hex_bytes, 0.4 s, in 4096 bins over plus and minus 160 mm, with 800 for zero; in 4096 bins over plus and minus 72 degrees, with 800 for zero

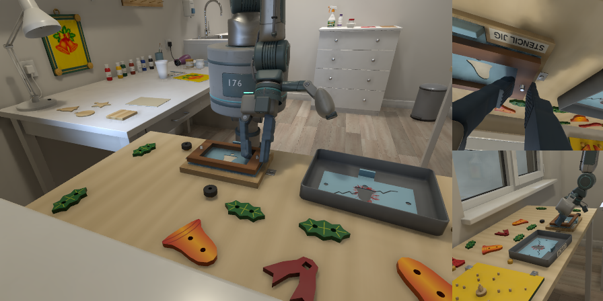R 73 299 528, -15 84 -53, 92 -8 -39, 25. Base. Camera 340, -2 47 89, 100 3 0

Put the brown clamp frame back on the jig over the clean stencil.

8187FB829800800800FFF800800800
